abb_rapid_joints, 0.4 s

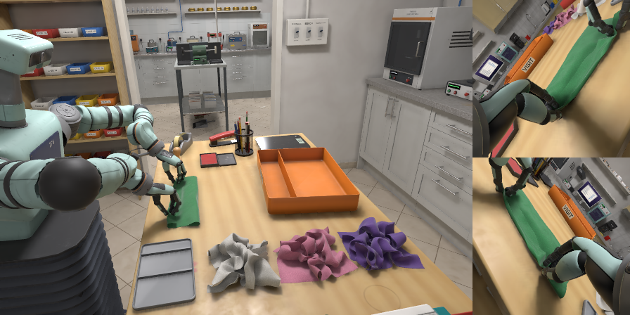R joints 103 59 -97 134 -159 77 -106, 442 -79 929, 7 2 -100, 95 30 7, 4, tips 12 32 104, 18 47 106, 3 50 106. L joints 69 60 -60 133 71 -96 101, 455 113 929, 7 -2 -100, -96 28 -7, 5, tips 13 -31 105, 18 -48 106, 3 -49 106. Torso joints 214. Base. Camera 555 -868 1448, 11 90 -41, 99 -13 -3
T_ROB_R: MoveAbsJ [102.8,59.1,-96.7,133.9,-158.7,77.4,-106.3], vmax, fine, tool0;
T_ROB_R: g_MoveTo 3.6;
T_ROB_R: Set_thumb [11.7,32.3,104.0];
T_ROB_R: Set_index [17.7,47.1,105.7];
T_ROB_R: Set_middle [3.0,49.8,105.7];
T_ROB_L: MoveAbsJ [68.8,60.2,-59.7,133.4,70.8,-95.6,100.7], vmax, fine, tool0;
T_ROB_L: g_MoveTo 5.5;
T_ROB_L: Set_thumb [13.1,-30.6,105.0];
T_ROB_L: Set_index [17.7,-48.2,106.1];
T_ROB_L: Set_middle [3.1,-49.2,105.6];
Set_torso [213.8];
Set_base [0.0,0.0,0.0];

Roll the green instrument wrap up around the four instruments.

T_ROB_R: MoveAbsJ [103.1,59.0,-96.6,134.1,-158.5,77.6,-106.4], vmax, fine, tool0;
T_ROB_R: g_MoveTo 16.6;
T_ROB_R: Set_thumb [12.5,24.6,105.1];
T_ROB_R: Set_index [17.8,53.7,105.6];
T_ROB_R: Set_middle [4.0,53.8,104.7];
T_ROB_L: MoveAbsJ [68.9,60.4,-59.7,133.7,71.0,-95.8,101.0], vmax, fine, tool0;
T_ROB_L: g_MoveTo 16.9;
T_ROB_L: Set_thumb [13.1,-24.6,104.0];
T_ROB_L: Set_index [17.7,-54.2,105.1];
T_ROB_L: Set_middle [2.9,-54.1,105.8];
Set_base [0.2,0.0,0.0];
